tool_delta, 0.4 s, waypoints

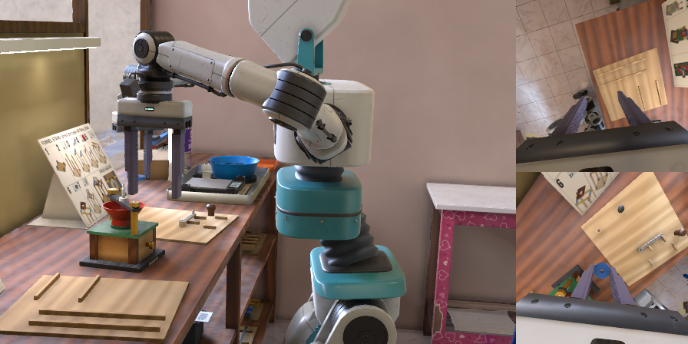R -307 391 1943, 0 100 1, 88 0 48, 36. L -183 299 1344, 0 100 0, -97 0 25, 75. Base. Camera 573, 1 19 98, 100 -3 0

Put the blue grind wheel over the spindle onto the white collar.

R369421444500500498488 L500500500 B500500500
